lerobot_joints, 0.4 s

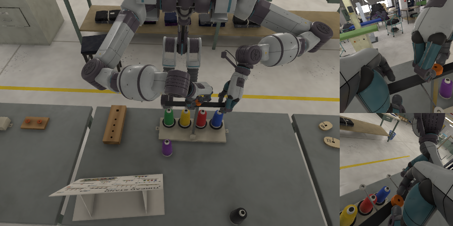R joints 88 26 -59 103 104 -86 -47, 575 73 1081, -4 5 -100, -50 86 7, 15, tips 24 34 133, 26 83 136, 8 56 87. L joints 71 71 -54 140 44 -64 78, 572 177 1062, 13 -35 -93, -99 -2 -13, 21, tips 24 -29 134, 25 -87 135, 9 -54 92. Torso joints 491. Base. Camera 1183 -31 1850, -58 -2 -81, -5 100 0
{"right_j1.pos": 87.7, "right_j2.pos": 26.0, "right_j3.pos": -59.5, "right_j4.pos": 102.6, "right_j5.pos": 103.7, "right_j6.pos": -86.1, "right_j7.pos": -47.4, "right_grip.pos": 13, "right_thumb_x.pos": 23.7, "right_thumb_y.pos": 33.9, "right_thumb_z.pos": 133.1, "right_index_x.pos": 26.1, "right_index_y.pos": 83.0, "right_index_z.pos": 135.8, "right_middle_x.pos": 8.5, "right_middle_y.pos": 55.9, "right_middle_z.pos": 86.5, "left_j1.pos": 70.7, "left_j2.pos": 70.7, "left_j3.pos": -53.7, "left_j4.pos": 140.3, "left_j5.pos": 44.1, "left_j6.pos": -63.6, "left_j7.pos": 77.6, "left_grip.pos": 18, "left_thumb_x.pos": 24.1, "left_thumb_y.pos": -29.0, "left_thumb_z.pos": 133.5, "left_index_x.pos": 25.2, "left_index_y.pos": -86.6, "left_index_z.pos": 134.9, "left_middle_x.pos": 8.6, "left_middle_y.pos": -54.3, "left_middle_z.pos": 92.4, "t1.pos": 490.9, "forward.pos": 0.0, "left.pos": 0.0, "turn_left.pos": 0.0}

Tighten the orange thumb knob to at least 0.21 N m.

{"right_j1.pos": 87.8, "right_j2.pos": 26.1, "right_j3.pos": -59.5, "right_j4.pos": 102.6, "right_j5.pos": 103.7, "right_j6.pos": -86.1, "right_j7.pos": -47.4, "right_grip.pos": 8, "right_thumb_x.pos": 6.9, "right_thumb_y.pos": 37.3, "right_thumb_z.pos": 133.2, "right_index_x.pos": 42.4, "right_index_y.pos": 77.2, "right_index_z.pos": 135.9, "right_middle_x.pos": 8.5, "right_middle_y.pos": 55.9, "right_middle_z.pos": 85.8, "left_j1.pos": 70.7, "left_j2.pos": 70.7, "left_j3.pos": -53.7, "left_j4.pos": 140.3, "left_j5.pos": 44.1, "left_j6.pos": -63.6, "left_j7.pos": 77.6, "left_grip.pos": 18, "left_thumb_x.pos": 24.1, "left_thumb_y.pos": -28.9, "left_thumb_z.pos": 133.5, "left_index_x.pos": 25.1, "left_index_y.pos": -86.8, "left_index_z.pos": 135.0, "left_middle_x.pos": 7.8, "left_middle_y.pos": -54.3, "left_middle_z.pos": 92.8, "t1.pos": 490.8, "forward.pos": 0.0, "left.pos": 0.0, "turn_left.pos": 0.0}
